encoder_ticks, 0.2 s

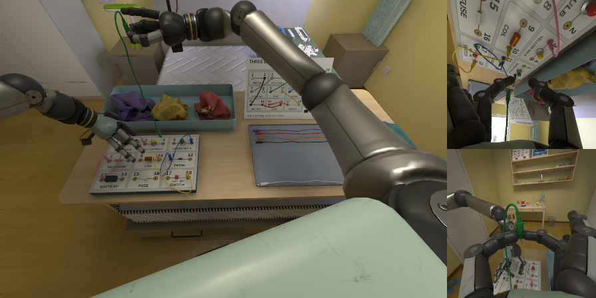R joints 74 27 -52 73 -43 37 152, 678 51 498, 7 100 1, 100 -7 0, 5, tips 0 -13 128, 23 82 143, 0 9 130, -23 83 143. L joints 99 42 -113 84 -48 26 -30, 635 168 175, 9 -50 -86, 98 18 0, 23, tips 0 21 145, 23 -102 129, 0 -20 147, -23 -99 132. Torso joints 770. Base. Head -19 54. Camera 126 -23 686, 55 -19 -81, -32 -95 0
2893,2359,1459,2883,1561,2464,3781,5,0,-13,128,23,82,143,0,9,130,-23,83,143,3178,2527,767,3003,1502,2340,1710,23,0,21,145,23,-102,129,0,-20,147,-23,-99,132,770,0,0,2048,1837,2664

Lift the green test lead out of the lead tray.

2889,2360,1459,2886,1562,2463,3780,0,0,-10,127,23,83,143,0,4,128,-23,82,143,3178,2527,767,3003,1502,2340,1710,23,0,21,145,23,-103,129,0,-20,146,-23,-103,128,770,0,0,2048,1839,2664
